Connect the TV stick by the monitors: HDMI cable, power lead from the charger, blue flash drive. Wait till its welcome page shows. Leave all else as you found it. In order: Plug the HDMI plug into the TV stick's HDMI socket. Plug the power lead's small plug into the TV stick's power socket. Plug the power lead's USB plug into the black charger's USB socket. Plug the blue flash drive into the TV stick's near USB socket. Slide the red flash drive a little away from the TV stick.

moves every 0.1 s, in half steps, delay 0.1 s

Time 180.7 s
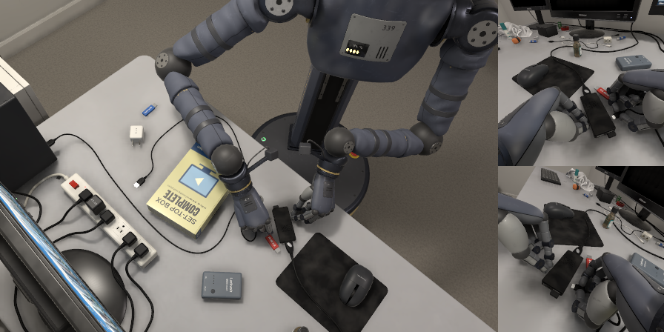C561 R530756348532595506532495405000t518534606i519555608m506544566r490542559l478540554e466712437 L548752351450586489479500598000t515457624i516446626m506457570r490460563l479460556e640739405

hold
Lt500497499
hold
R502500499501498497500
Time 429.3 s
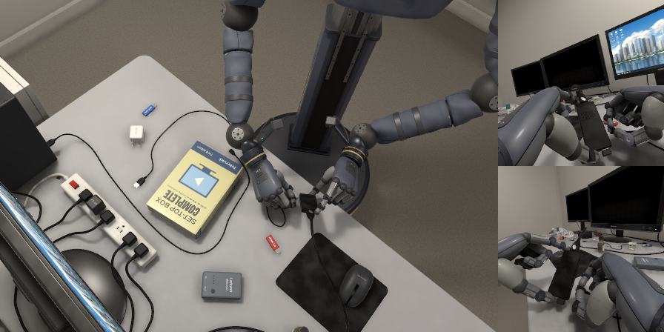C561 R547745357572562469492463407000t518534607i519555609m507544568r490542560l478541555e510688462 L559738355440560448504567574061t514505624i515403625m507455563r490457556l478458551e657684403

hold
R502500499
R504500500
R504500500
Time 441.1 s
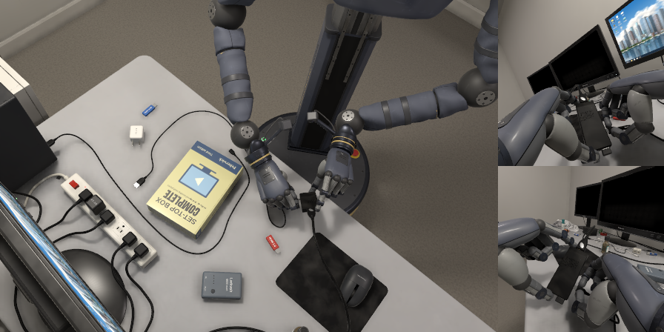C561 R549746356561575475507464407001t518534607i519554609m506545563r489543556l478542551e500685459 L559736356462569438505568573061t515504624i514403625m507455563r490457556l478458551e652687409

R499498498502502499500 L493496504498490489500
R500500500494504499500 L495498503498490489500
R502500503496500500500 L498498504497490492500
R502500503499498503500 L498498504497492492500
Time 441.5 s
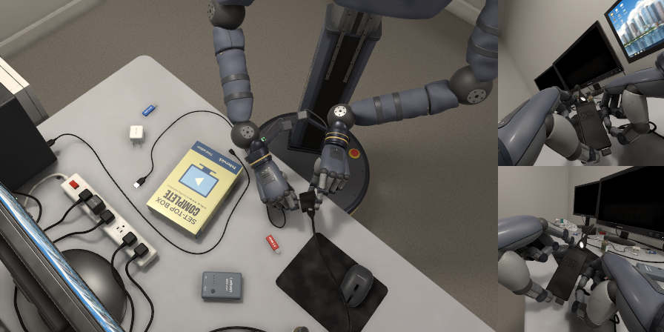C561 R549745356561575475507464407001t518534607i519554609m506545563r489543556l478542551e500685460 L558736357474571434504569572061t514504624i514403625m507455563r490457556l478458551e647688412

R500500500502498503500 L497496502499494494500
Ri501495497 L497498499
Rt501506497i501496498 L499500498500500500500
Rt501504497i500497498m500500501r500499501l500499501
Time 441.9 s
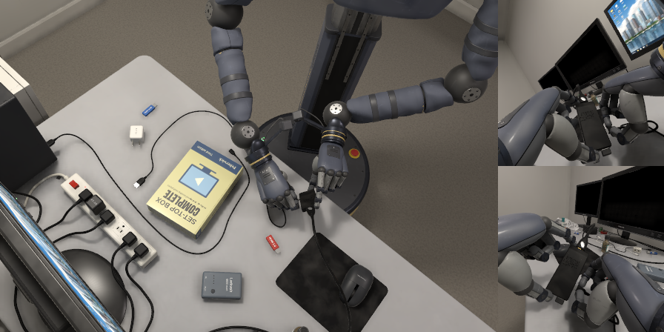C561 R548746356561576476508465407001t518534607i519554609m506545563r489543556l478542551e499684459 L558736357477571433505569572061t514504624i515403625m507455563r490457556l478458551e645689413

Rm500499503r500499502l501499502
Rt501504498r500499503
Rm500500503l501499502
Rm500500502r500499502
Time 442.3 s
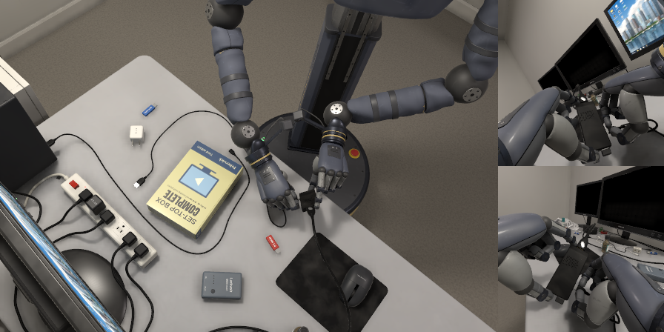C561 R549746356561576476508465407000t518534607i519554608m506544566r490542559l479541553e499684459 L558735357477571434505569572061t514504624i515403625m507455563r490457556l478458551e645688413

R498500501501502497500m500500502 L502500499499502503500
R494502501503506493500 L503502498500506507500
R491502501504508491500 L505504497501512513500
R493502500503508486500 L506504494502516518500
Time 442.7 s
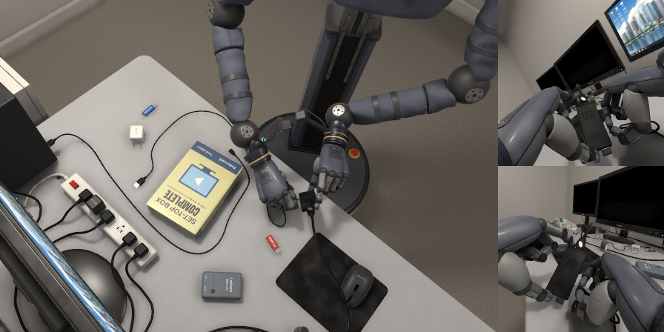C561 R548746357563574476504466406000t518534607i519554608m506544567r490541560l479540554e500685459 L558736357472570435504569572061t515505624i515403625m507455563r490457556l478458551e646688412

R496502500502508485500 L507506493503518519500
R499502503499508487500 L507506493503518519500
R500502504497506488500 L507506493503518519500
R499502503495504489500 L506506494502516518500
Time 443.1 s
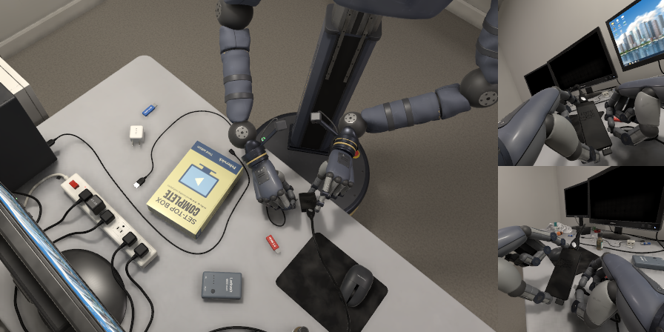C561 R547746357569566472494466406000t518534607i519554608m506544568r490541560l479540554e507687462 L559737356452566442504568573061t515505624i515403625m507455563r490457556l478458551e654686407

R498500501495502492500 L506506494501516516500
R501500502496502493500 L503504493502516515500
R501500502497500495500 L502504496
R503500501 L502500499500502504500t500467501
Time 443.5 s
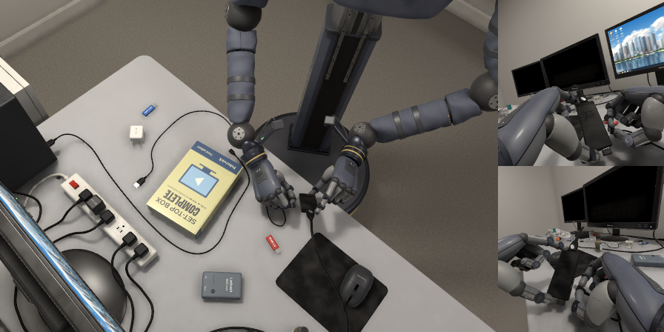C561 R547746357572562469491463407000t518534607i519554608m506544568r490541560l479540554e510688462 L559738355440561448505567574061t515505624i515403625m507455563r490457556l478458551e657684404

hold
hold
L500500500
hold
hold
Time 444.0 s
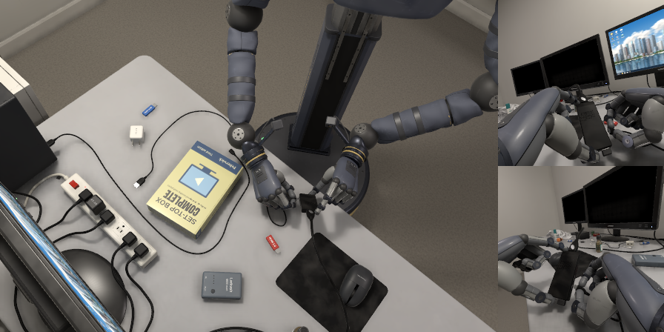C561 R548746357573561469492463408000t518534607i519554608m506544568r490541560l479540554e511688462 L559738355439561448504567574061t515505624i515403625m507455563r490457556l478458551e657684404

R502500499
hold
R503500501
R503500501
R504500500
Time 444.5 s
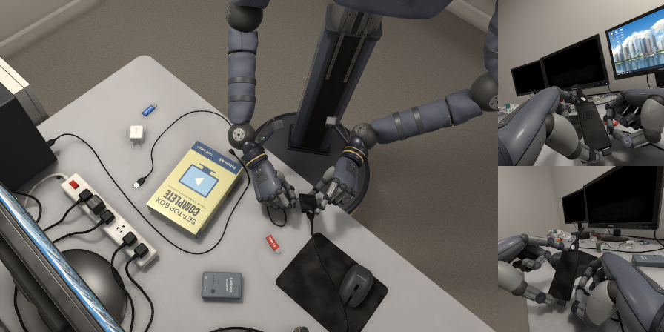C561 R548746357573561469492463408000t518534607i519554608m506544568r490541560l479540554e511688462 L559738355439561448504567574061t515505624i515403625m507455563r490457556l478458551e657684404

hold
R503500501
R503500501
hold
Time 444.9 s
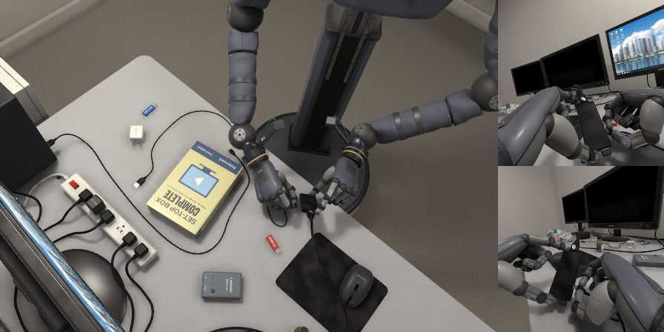C561 R548746357573561469492463408000t518534607i519554608m506544568r490541560l479540554e512688462 L559738355439561448504567574061t514505624i515403625m507455563r490457556l478458551e657684404

hold
R503498501501502502500 L498498501500496496500
R503498501504502502500 L498496504497492492500
R500498500505504504500 L496494505498490489500
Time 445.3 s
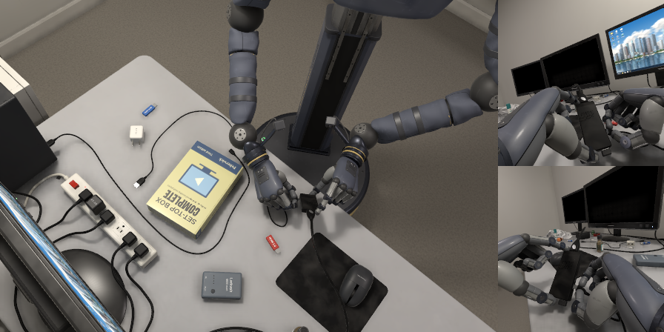C561 R549746357572562469491463407000t518534607i519554608m506544568r490541560l479540554e512688462 L559738355441561448504567574061t514505624i515403625m507455563r490457556l478458551e657684404

R500500500505504504500 L496496505498490489500t503467500i502532500
R501500502505504504500 L496496505498492489500e489502505
R501498502505504504500e478494502 L498496504498490489500
R503498501504502507500t500505498 L498496504498490489500
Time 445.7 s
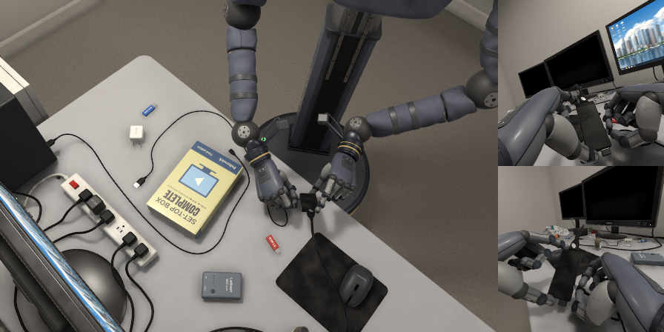C561 R549746357570565469490467406000t518534607i519554608m506544568r490541560l479540554e510687463 L559737356450565443504568573061t514505624i515403625m507455563r490457556l478458551e655685407

R502500499503502505500t500504498l500500501 L496496505497492492500
R500500500 L497498502500494496500
L500500500499498498500
Ri501496498
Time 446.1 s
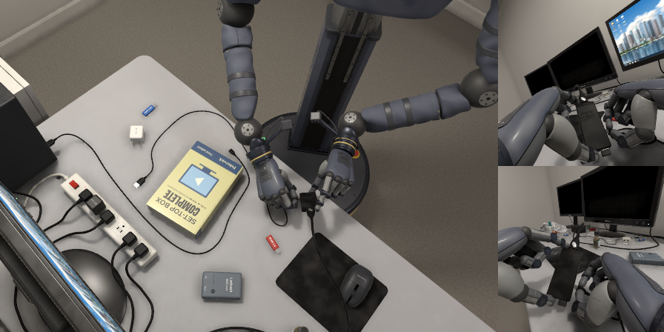C561 R549746357567568470489468406000t518534607i519554608m506544568r490541560l478540555e506686463 L559737356458568440504568573061t514505624i515403625m507455563r490457556l478458551e653687408

Ri500497499
Lt504467501
R500500500502500499500 L498498501499496498500
R502500499503500501500 L497498502499494494500
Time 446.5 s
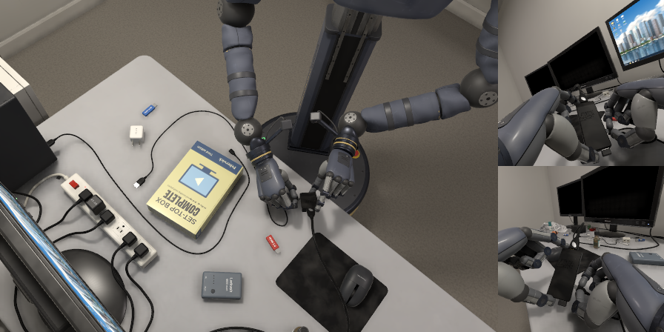C561 R549746357567568470489468406000t518534607i519555609m506544568r490541560l478540555e506686463 L559737356457567440504568573061t514505624i515403625m507455563r490457556l478458551e653686408

L497496502499494494500
R502500499503498501500 L497496502499494494500
Ri501496498 L497498502499494494500
L497498502499494494500
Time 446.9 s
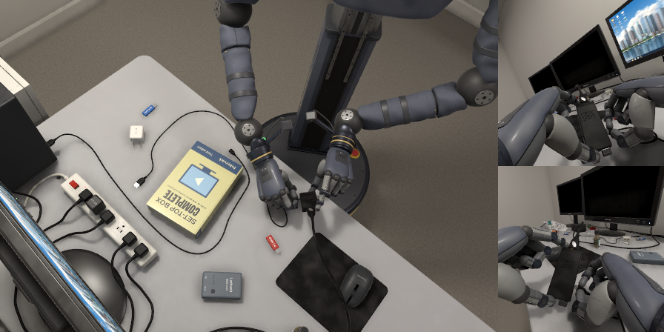C561 R549746357567568471490470405000t517534607i519555609m506544568r490541560l478540555e504686462 L559736357463569437504569573061t515505624i515403625m507455563r490457556l478458551e651687410

hold
Ri501496497l501500499
R503500501
Ri500496498l501500500
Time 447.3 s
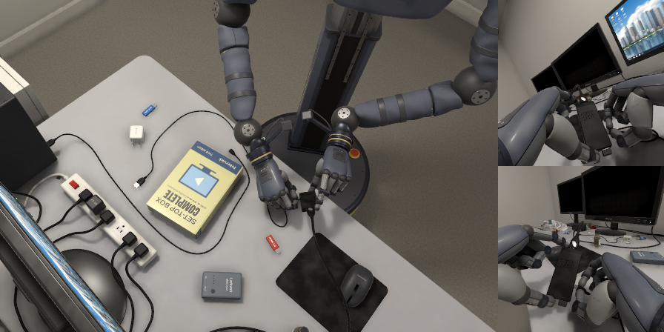C561 R549746357567568472490471405000t518534607i519555609m506544568r490541560l478540555e503686462 L559736357467569436505569572061t515505624i515403625m507455563r490457556l478458551e650688411

Rt500504498
Rt501505498i501495498m500500499r500501499l500501499 L498498501500498500500
R501500502503500501500i501494497m500500498r500501498 L498498501500496496500
Rt501504498i501496497l500501498 L497498502499494494500
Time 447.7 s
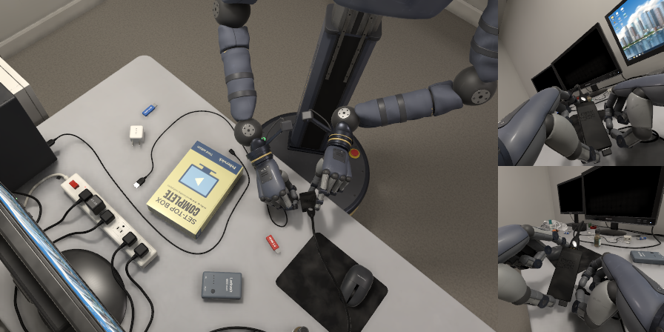C561 R549746357567569472490471405000t518534607i519555609m506544567r490542559l478541554e502685462 L559736357468570436504569573061t515505624i515403625m507455563r490457556l478458551e649688411

R498498501501502502500l500500499 L497498502499494494500
R498498501502502503500t500505497i501495497 L497498502499494494500
R501498502t501505498i501495498m500501499 L497498502499494494500
R503498501503500501500t500503499i500496499m500501500 L497498502499494494500
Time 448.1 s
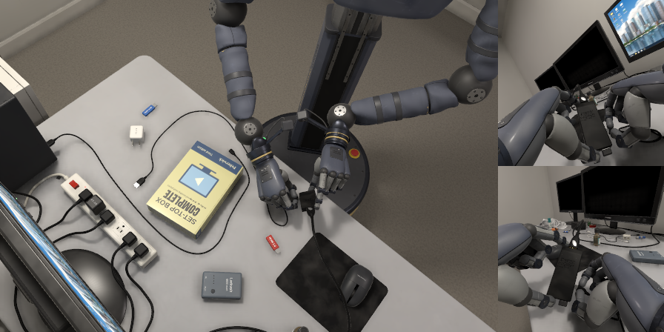C561 R549746357566570473490472404000t518534607i519555608m506544566r490542558l478541553e500684461 L558736357474571434505569572061t515505624i515403625m507455563r490457556l478458551e646688413

R501500502t501504498m500500501r500500501l501500501
R500500500i501496498
Rt501505498i501495497
Lt502467500
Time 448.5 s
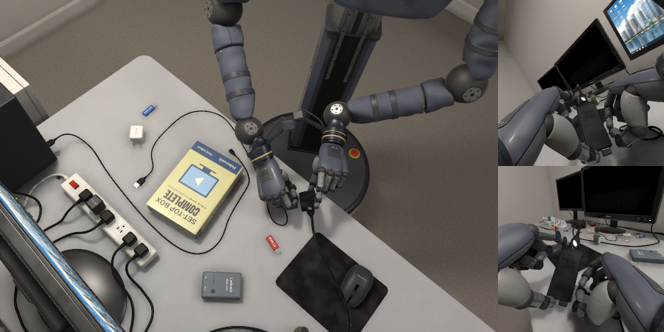C561 R549746357566570474490474404000t517534607i519554609m506544566r490542559l479541554e498684461 L558736357477571434505569572061t515505624i515403625m507455563r490457556l478458551e645689413

Rt501506497m500500499r500500499l500500499
R502500499498502501500m500501498r500501498
R503500501494504501500t501504498i501497498m500500499r500500499
R501500502490504499500i501496498
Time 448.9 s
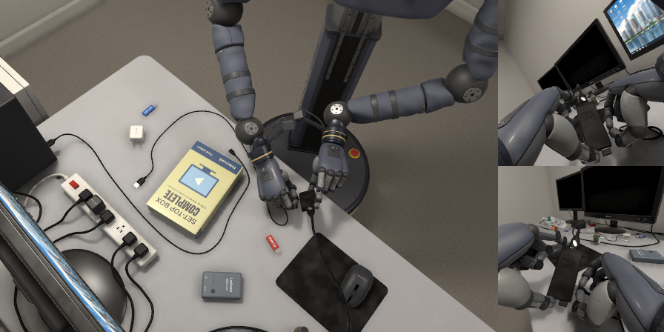C561 R549746357566570473489473404000t517534607i519554609m506544565r490542558l478541553e499684461 L558735357477571434505569572061t515505624i515403625m507455563r490457556l478458551e645689413

R501500502488504500500t501505498m500500501
R501500502491504501500i501495497
Rt501506497m500500499r500501499
Ri501494497m500500498l500501499
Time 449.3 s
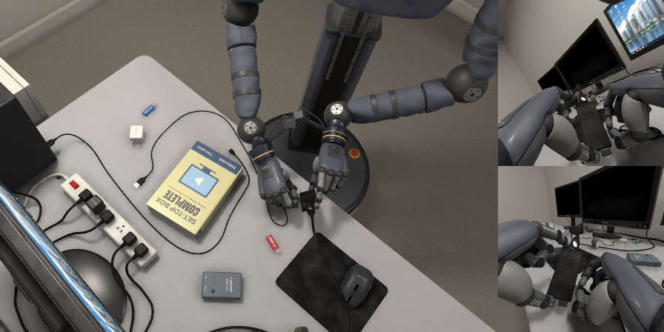C561 R549746357565568466486466407000t518534607i519554608m506544566r490542558l478541553e510687465 L558735357477571434505569572061t515505624i515403625m507455563r490457556l478458551e645689413

Rt501505498i501496498
Rt501503498i500497498m500500501l501500500
R503498501503498501500m500500502r500499502l501499502
R503498501507494503500m500500503
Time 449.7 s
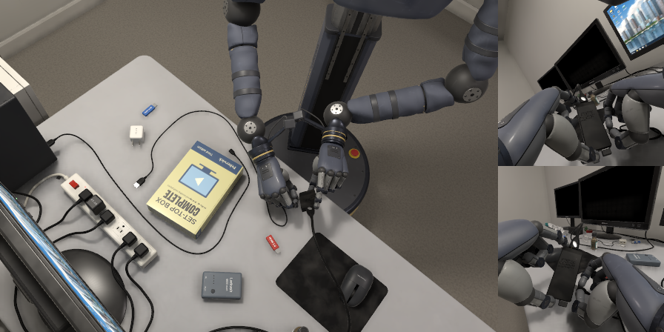C561 R549746357565568466486466407000t518534607i519554608m506544565r490543557l478541552e508687465 L558735357477571434505569572061t515505624i515403625m507455563r490457556l478458551e645689413

R500500500508492505500r500499502
R499500498506490506500t501504498i501496498
R500498500501488509500
R502498499496488512500t500503499m500500501l500500501
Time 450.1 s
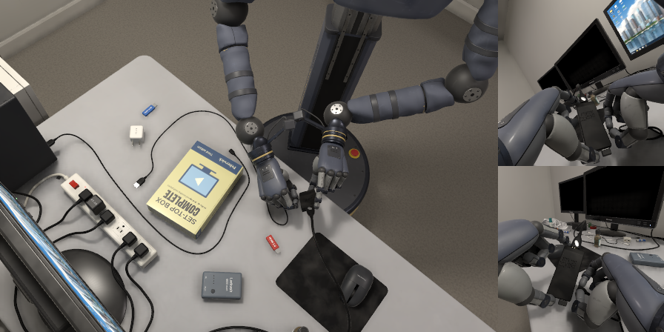C561 R549746357564572473493470405000t518534607i519555608m507544567r490542559l479541554e500685462 L558736357477571434505569572061t515505624i515403625m507455563r490457556l478458551e645689413

R503498501495490510500r500500501
hold
R500500500t500504498
Rr500500499l501500499
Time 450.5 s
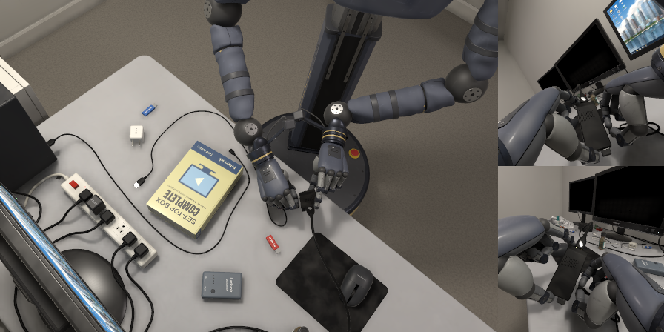C561 R549746357561575475501467405000t518534607i519555608m507544568r490542560l478541555e498684460 L558736358477571434505569572061t514505624i515403625m507455563r490457556l478458551e645689413

Rt501505498i501495498m500500499
Rt500503499i500497499
R501500502498504497500
R499502503495510492500m500500501l500500501
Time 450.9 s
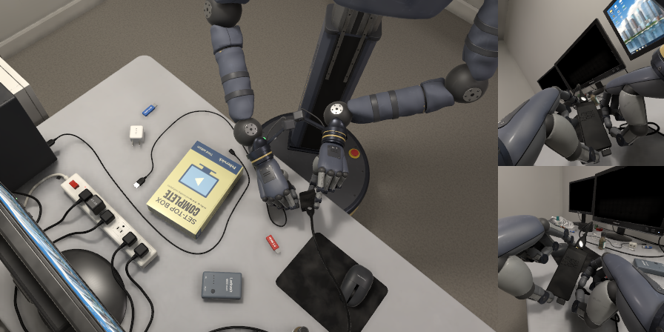C561 R549746357561575475501467406000t518534607i519554608m507544567r490542559l479541554e499684461 L558736357477571434505569572061t514505624i515403625m507455563r490457556l478458551e645689413

R499502503492512491500t501504498i501496498r500500501
R499502503490510495500
R501502502490508499500m500500499r499500500
R501502502493506500500m500500499l500500499
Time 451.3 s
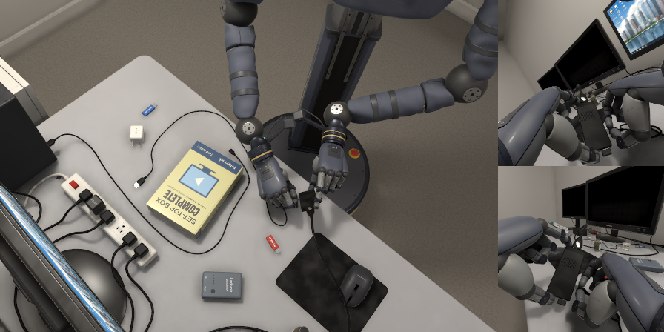C561 R549746357563570465492461408000t518534607i519554609m507544568r490542560l479540555e512688466 L558735357477571434505569572061t515505624i515403625m507455563r490457556l478458551e645689413

R501500502494502499500
Rt500503498m500500501
Rl501500500
Rl501500501
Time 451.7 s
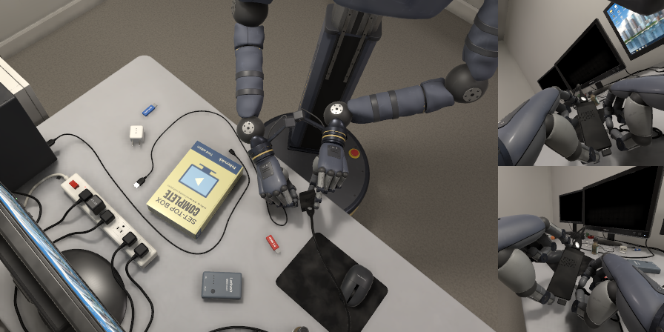C561 R549746357563568462490459410000t518534607i519554608m507544567r490541560l478540554e515688466 L558735357477571434505569572061t515505624i515403625m507455563r490457556l478458551e645689413

hold
R500500500496502500500t500504498
R501500502491504501500t501505498m500500499l500500499
R501500502493504500500t500504498i500497498
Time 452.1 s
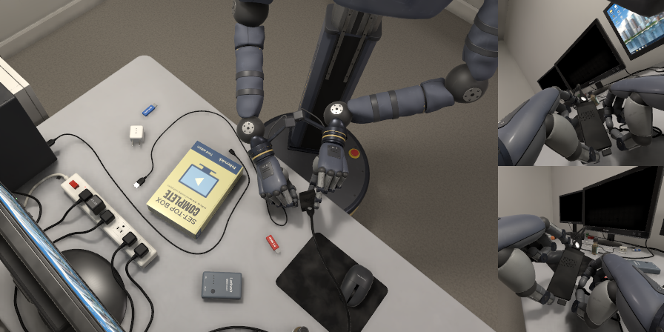C561 R548746357562567460489457411000t518534607i519554608m507544568r490542560l479540555e518688467 L558736357477571434505569572061t515505624i515403625m507455563r490457556l478458551e645689413

L500498500
Rl501500500
R500500500m500500501
Rt501503499l501500501
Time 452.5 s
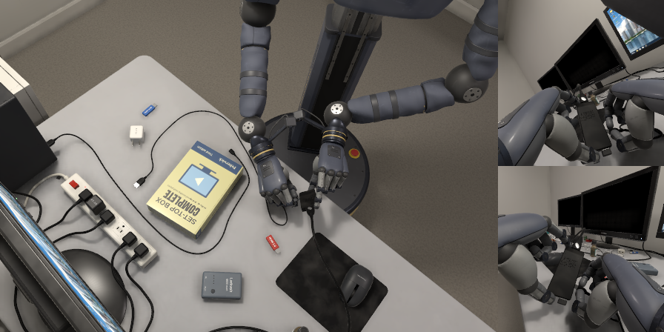C561 R549746357562566458488455412000t518534607i519555608m507544567r490541560l478540554e520689467 L558735357477571434505569572061t515505624i515403625m507455563r490457556l478458551e645689413

R500498500504496502500
R502498499509492504500 Lt503467501
R500498500508494502500
hold
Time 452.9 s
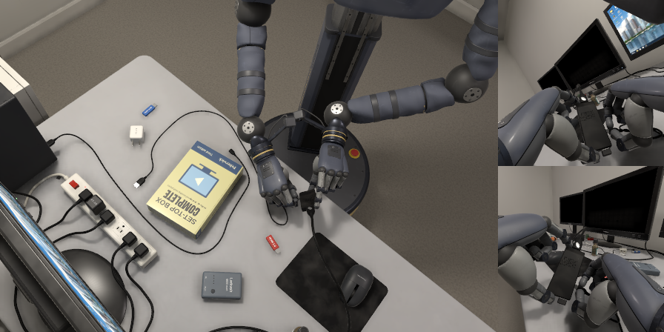C561 R549746357562569463492458410000t518534607i519555608m507544568r490542560l479540555e514688466 L558735357477571434505569572061t515505624i515403625m507455563r490457556l478458551e645689413

hold
hold
R502500499501500502500
R501500497506498501500
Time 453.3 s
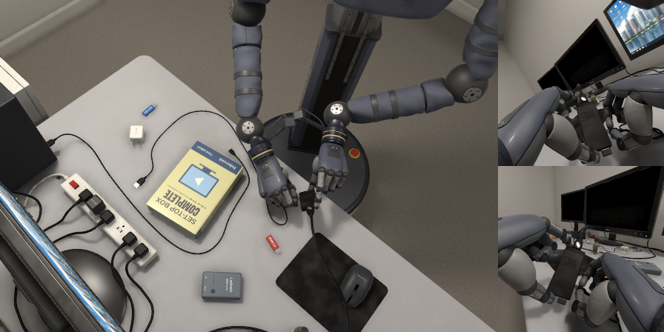C561 R549746357562569463492459409000t518534607i519555608m507544568r490542560l479540555e513688466 L558735357477571434505569572061t515505624i515403625m507455563r490457556l478458551e645689413

R501500497510496501500
R499500498507496500500
R500500500
hold
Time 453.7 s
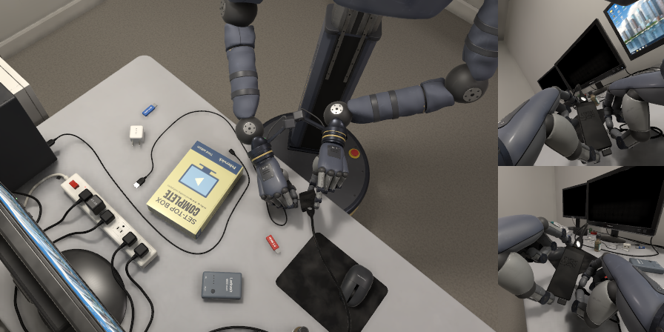C561 R548746357563571468494464407000t518534607i519555608m507544568r490542560l479540555e507687464 L558735357477571434505569572061t515505624i515403625m507455563r490457556l478458551e645689413

hold
R503498501504498500500
R500500500510496501500
R498500501t500504498
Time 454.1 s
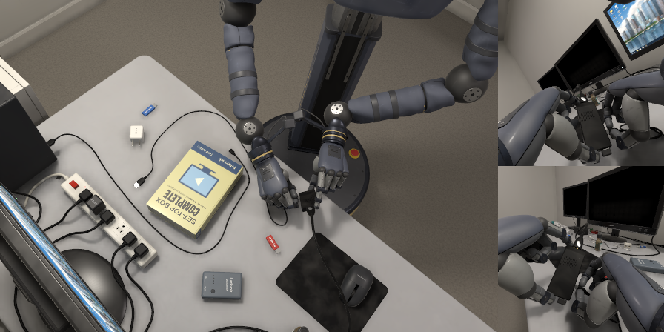C561 R549746357563572471495466406000t518534607i519555608m507544568r490542560l479540555e503685462 L558735357477571434505569572061t515505624i515403625m507455563r490457556l478458551e646689413

hold
hold
hold
R503500498507498500500
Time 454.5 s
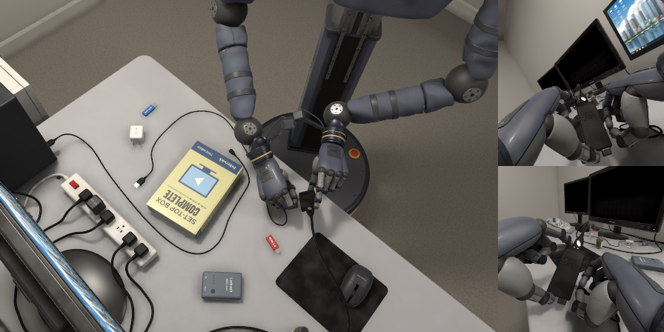C561 R549746357563573473496468405000t518534607i519555608m507544568r490542560l479540555e502685462 L558735358477571434505569572061t515505624i515403625m507455563r490457556l478458551e645689413

R501500497510496501500
R499500498507496500500
hold
hold
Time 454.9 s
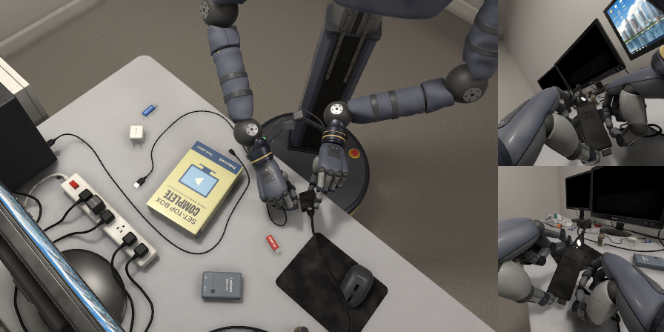C561 R549746357563574478498473404000t518534607i519555608m507544568r490542560l479540555e495683458 L558735357477571434505569572061t515505624i515403625m507455563r490457556l478458551e645689413

hold
Ri501496498m500500499l500500499
Ri501497499
R500500500503500501500m499500500l501500500
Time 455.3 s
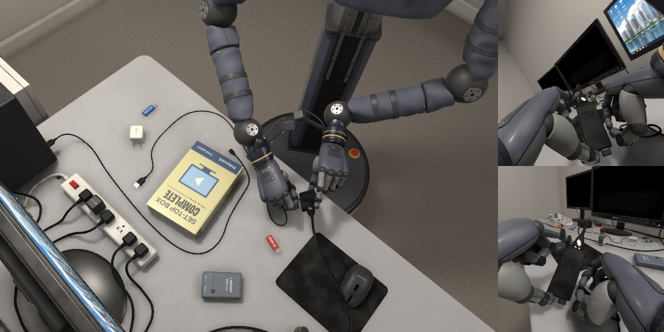C561 R549746357563574478499473404000t518534607i519555608m507544567r490542560l478541554e495683458 L558735357477571434505569572061t515505624i515403625m507455563r490457556l478458551e645689413

R502498499507498500500i500496499m500500501l501500501
R500498500508496502500e454476465
R498500501
hold
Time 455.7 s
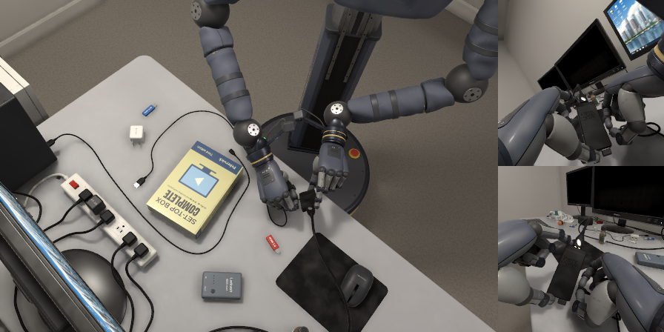C561 R549746357563576482500477403000t517534607i519555609m507544568r490542560l479541555e488679453 L558735357477571434505569572061t516505624i515403625m507455563r490457556l478458551e645688413

hold
hold
hold
R505500497506496499500e471484469
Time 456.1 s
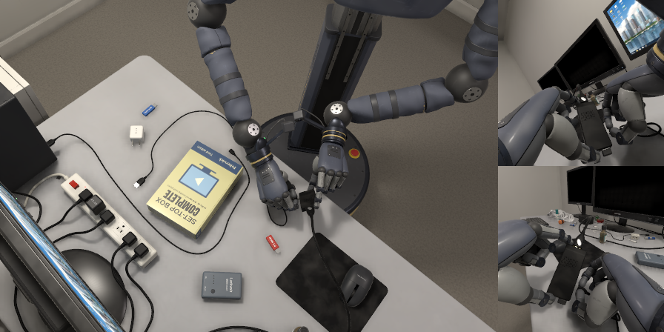C561 R549746357563576482500477403000t518534607i519555609m507544568r490542560l479541555e488679453 L558735358477571434505569572061t516505624i515403625m507455563r490457556l478458551e645688413

R503500498510496501500
R497500499507498500500
Rt501505498i501496498m500500499l500500499
Rt501504498
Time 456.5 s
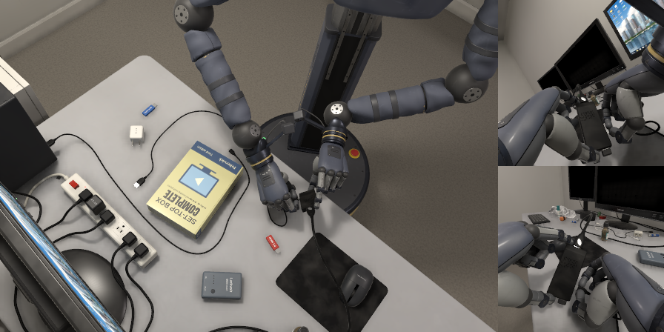C561 R549746357563576487502482402000t517534607i519554609m507544568r490542560l479541555e481675446 L558735357477571434505569572061t515505624i515403625m507455563r490457556l478458551e645689413

Ri501497498
Rl501500500
Rm500500501
R499502498l501500501
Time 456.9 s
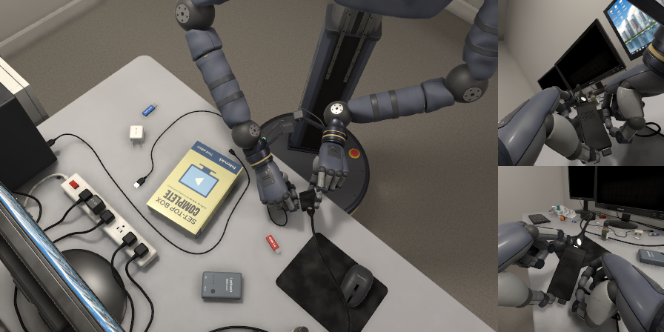C561 R549746357564576487502482402000t518534607i519555609m507544567r490542560l478541554e481675446 L558735358477571434505569572061t515505624i515403625m507455563r490457556l478458551e645689413

R494502499
R492502498
R489504497
R486498504496498500500
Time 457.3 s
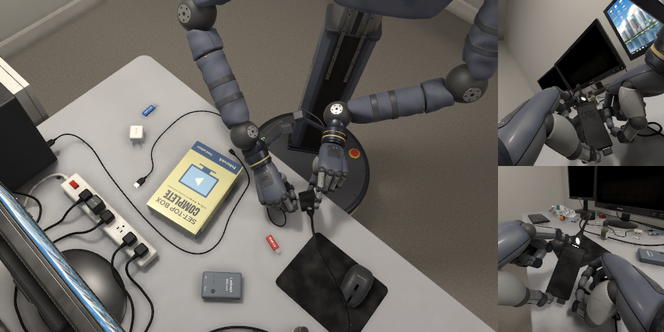C561 R548746357564576487502482402000t518534607i519555609m507544568r490542560l479541555e483677448 L558735357477571434505569572061t516505624i515403625m507455563r490457556l478458551e645689413

R484482524487492501500
R482466542477486500500 L502500499499502503500t500467500
R478460552471484499500 L504502500501506509500
R479458553468484499500i500496498 L505504497501512513500
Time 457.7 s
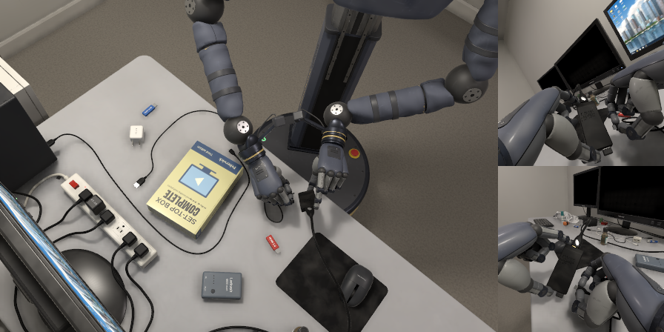C561 R544742363564575483509470405000t518534607i519555609m507544568r490542560l479541555e490679464 L558736357475571434505569572061t516505624i515403625m507455563r490457556l478458551e647688412

R486456553468484499500t501505497m500500499l500500499 L507504493502518518500
R498456553471484499500i501495498m500500498r500500499 L508506490502520522500
R515458554476484499500t501506497m500500497r500501498l500501498 L507508493502520522500
R528460553478484499500i501494497r500501497l500501498 L506506494503518519500
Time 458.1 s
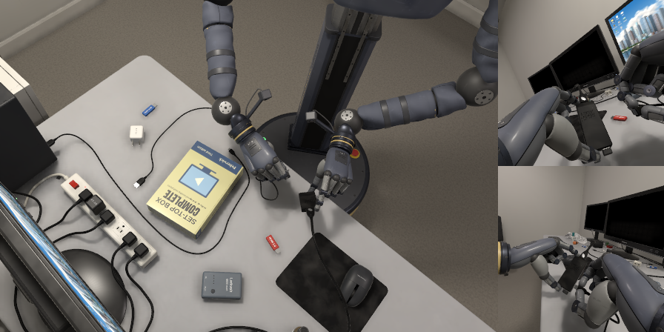C561 R541733373567570475519452414000t518534607i519554608m507544567r490542560l478541554e495679475 L559737356459568439504568573061t516505624i515403625m507455563r490457556l478458551e652687409

R533462553481482500500m500501498l500501498 L506506494503516517500
R534464550481484500500i501495497m500501498r500501498e504486533 L504504495502514515500
R538468545483486499500 L504504495500510512500
R540476534486488500500t501505497i501496498 L503502498500506507500
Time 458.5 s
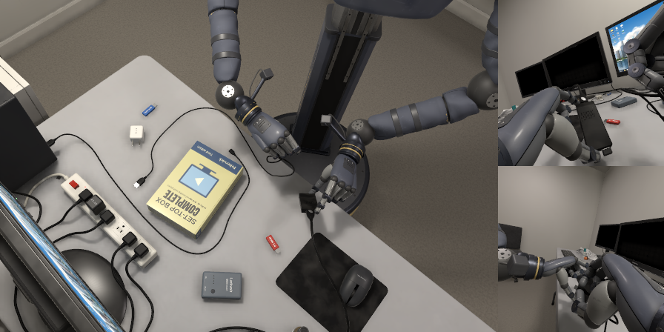C561 R549724386570566473530438427000t518534607i519554608m507545563r490543557l478542552e498675486 L559738355442562447504567574061t516505624i515403625m507455563r490457556l478458551e657685405

R540488515492492498500t500504498i500497499m500499502r500499501l501499501 L502500499500504504500
R533498500m500499503r500499502l501499502
R518502496m500499503r500499503 Lt499467500
Rm500500502l501499502
